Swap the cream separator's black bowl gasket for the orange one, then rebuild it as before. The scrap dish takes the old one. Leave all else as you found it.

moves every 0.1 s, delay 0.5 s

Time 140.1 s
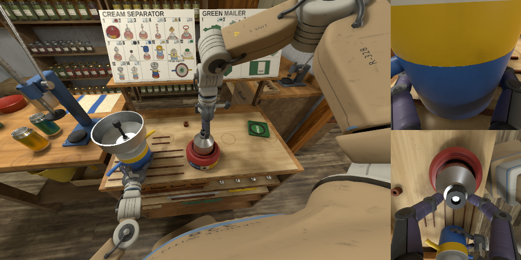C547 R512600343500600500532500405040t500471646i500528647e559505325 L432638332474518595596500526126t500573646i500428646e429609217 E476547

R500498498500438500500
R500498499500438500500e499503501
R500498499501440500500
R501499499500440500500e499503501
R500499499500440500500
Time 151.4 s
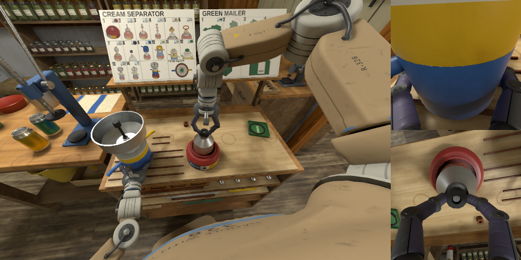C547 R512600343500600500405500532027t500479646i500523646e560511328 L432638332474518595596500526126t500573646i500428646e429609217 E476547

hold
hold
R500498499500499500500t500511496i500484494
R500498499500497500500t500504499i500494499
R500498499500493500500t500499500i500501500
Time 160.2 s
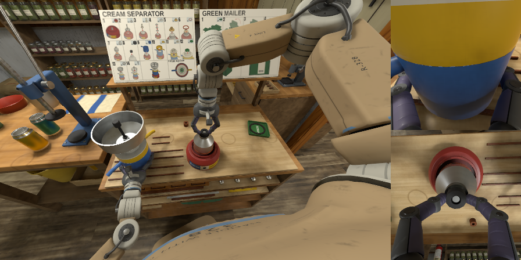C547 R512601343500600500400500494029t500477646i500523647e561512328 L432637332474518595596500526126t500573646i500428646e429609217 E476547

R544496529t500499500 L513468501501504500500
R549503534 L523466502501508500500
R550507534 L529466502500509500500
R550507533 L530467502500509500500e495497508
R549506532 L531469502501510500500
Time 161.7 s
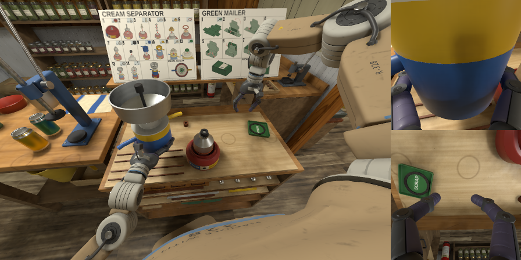C547 R564599380499600499400499495050t500467646i500533647e579516328 L464602335510518598600500490126t500573646i500428646e423606224 E476547

L539481503500514500500e504488525
L539487503500513500500e507488524
L539491503500513499500e509488522
L536496502500514499500
L531501502500514500500
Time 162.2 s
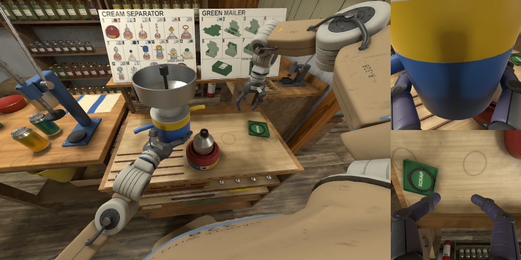C547 R566599381500600500400500495050t500467646i500533647e579516328 L484590338532518593595500468126t500573646i500428646e425602235 E476547

L522511501501509500500
L513520500
L506522498
L501515499
L499508499
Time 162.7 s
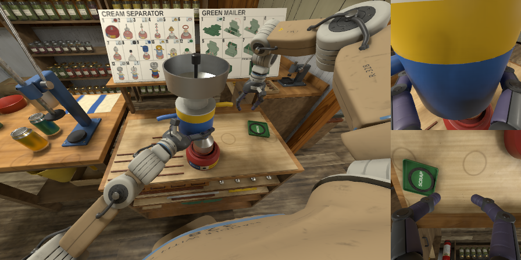C547 R565599381500600500400500495050t500467646i500533647e579516328 L504586340553519583584500446126t500573646i500428646e429597245 E476547

hold
hold
hold
hold
hold
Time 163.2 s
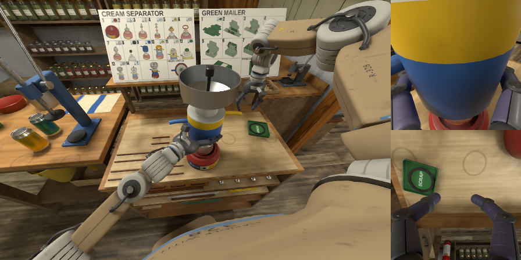C547 R565599381500600500400500495050t500467646i500533647e579516328 L510595340557518580581500442126t500573646i500428646e432598243 E476547

R499499496
hold
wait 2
L500506498500500499500
L500515498501500498500
L500522497e501503496
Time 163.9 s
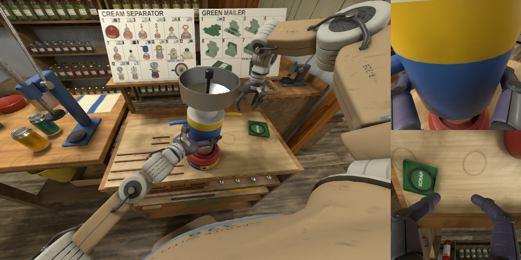C547 R565600381500600500400500495050t500467646i500533647e580516328 L510596340557518580581500442126t500573646i500428646e432598243 E476547

L499523497501500499500
L499523498
L500522498
L500520498
L500516498
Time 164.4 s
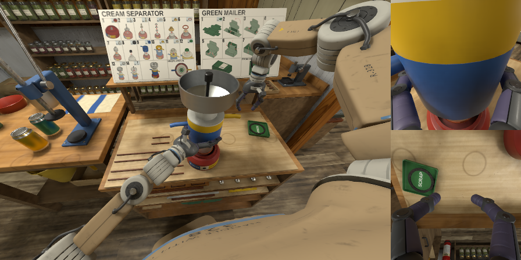C547 R565600381500600500400500495050t500467646i500533647e580516328 L510600340557517580581499442126t500573646i500428646e432600241 E476547

L499508499
hold
hold
hold
L500499498
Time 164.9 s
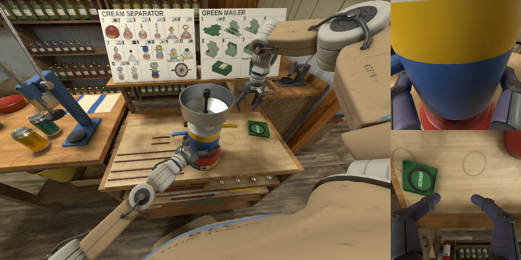C547 R565600381500600500400500495050t500467646i500533647e580516328 L510613340558516580581499442126t500573646i500428646e434601239 E476547

L500500498
L500502498
L499502498
L499503498
L499503499
L500502499
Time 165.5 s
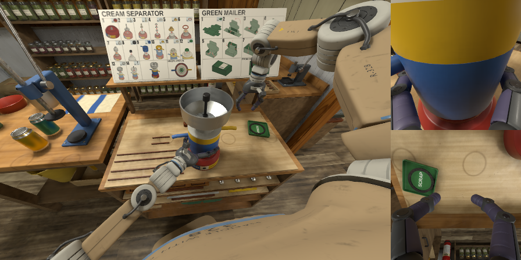C547 R565600381500600500400500495050t500467646i500533647e580516328 L510615340558516580581499442126t500573646i500428646e435601239 E476547

L500502499
L500502498
L499503498
L499502498
L499502499
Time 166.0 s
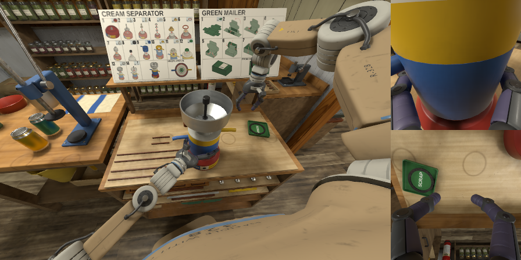C547 R565600381500600500400500495050t500467646i500533647e580516328 L510618340558516580581499442126t500573646i500428646e435601238 E476547

L500501499
hold
hold
L499498498
L499498498500500500500
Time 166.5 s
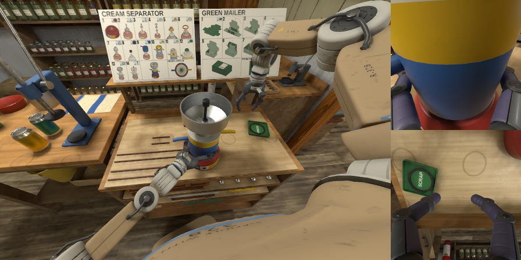C547 R565600381500600500400500495050t500467646i500533647e580516328 L510620340558516580581499442126t500573646i500428646e436601238 E476547

hold
L499499498t500477505i500536506
Lt500501500i500500501
L498499497t500502500i500498500
Lt500503500i500497499
L496498494t500509495i500492495
L493497489t500518488i500481488
L490496485t500513491i500486491
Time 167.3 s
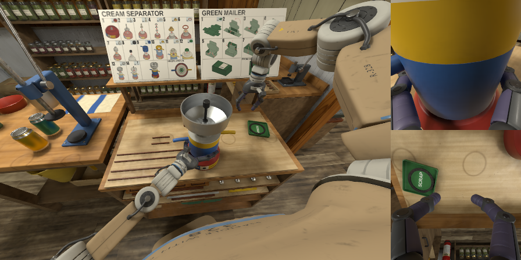C547 R565600381500600500400500495050t500467646i500533647e579516328 L510621340558516580581500442126t500574645i500427646e436601238 E476547

L488496483i500493495e484503490
L484494479t500500499
L478492470t500499501
L474490462t500499501
L470488458
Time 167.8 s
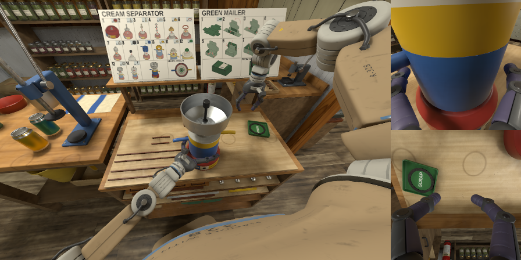C547 R565600381500600500400500495050t500467646i500533647e579516328 L507620336558516580581499442126t500591636i500411637e433603235 E476547

L473488462
L478491470e474497477
L486494480
L494497491
hold
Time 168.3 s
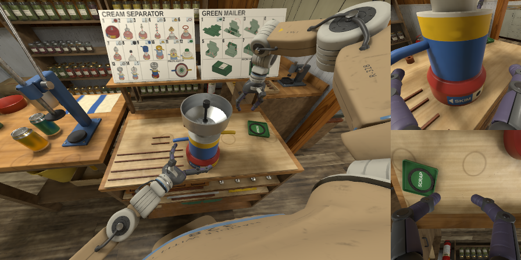C547 R565600381500600500400500495050t500467646i500533647e580516329 L496617320557517580581499442126t500591636i500410637e419606221 E476547

hold
L500498499
hold
hold
hold
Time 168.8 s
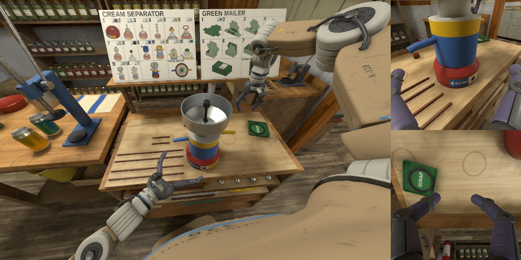C547 R565600381500600500400500495050t500467646i500533647e580517329 L490614312558517580581499442126t500591636i500410636e411605213 E476547

hold
hold
hold
hold
hold
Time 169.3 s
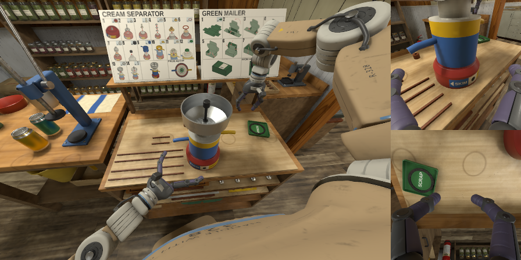C547 R565600381500600500400500495050t500467646i500533647e580517329 L490614312558516580581499442126t500591636i500410636e411605213 E476547

hold
hold
hold
hold
hold
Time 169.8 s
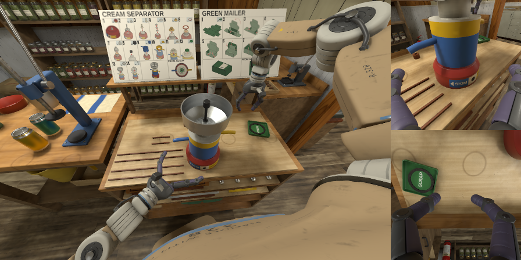C547 R565600381500600500400500495050t500467646i500533647e580517329 L490614312558516580581499442126t500591636i500410636e411605213 E476547

done
